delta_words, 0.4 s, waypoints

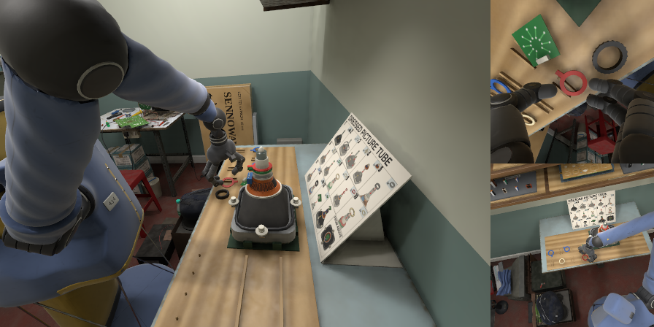R -112 479 779, 2 98 21, -83 13 -54, 50, tips 0 -36 160, 15 36 162, -15 36 162. Base. Camera 522, -4 48 88, 100 8 0

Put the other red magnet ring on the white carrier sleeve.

R right 1 down 25 away 6 cw 1 open 1t500499501i500500500m500500500 B500500500
